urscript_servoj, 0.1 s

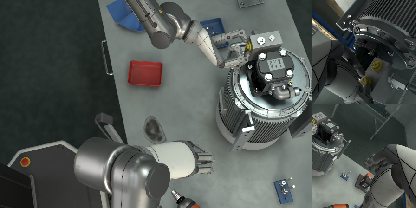R joints 87 68 -48 112 -102 95 -119, 556 -182 675, 0 0 -100, 100 0 0, 104, tips 9 -10 133, 25 112 135, 7 113 135, -11 113 131. L joints 101 44 -122 94 151 30 -145, 839 123 474, 100 -3 0, 3 87 49, 11, tips 16 -31 123, 18 -70 124, 7 -47 80, -11 -43 71. Torso joints 883. Camera 519 -333 1492, 4 33 -94, 97 -22 -4
servoj([1.5216, 1.1895, -0.8343, 1.9506, -1.7734, 1.6644, -2.0810]) # right
rq_move(0) # right
set_thumb([0.009, -0.010, 0.133]) # right
set_index([0.025, 0.112, 0.135]) # right
set_middle([0.007, 0.113, 0.135]) # right
set_ring([-0.011, 0.113, 0.131]) # right
servoj([1.7595, 0.7694, -2.1230, 1.6366, 2.6404, 0.5315, -2.5335]) # left
rq_move(229) # left
set_thumb([0.016, -0.031, 0.123]) # left
set_index([0.018, -0.070, 0.124]) # left
set_middle([0.007, -0.047, 0.080]) # left
set_ring([-0.011, -0.043, 0.071]) # left
set_torso([0.883])

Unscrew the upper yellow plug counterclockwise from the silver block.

servoj([1.5211, 1.1889, -0.8346, 1.9491, -1.7739, 1.6637, -2.0822]) # right
servoj([1.7253, 0.7887, -2.0810, 1.6375, 2.5975, 0.5355, -2.4972]) # left
rq_move(244) # left
set_thumb([0.017, -0.034, 0.122]) # left
set_index([0.019, -0.065, 0.124]) # left
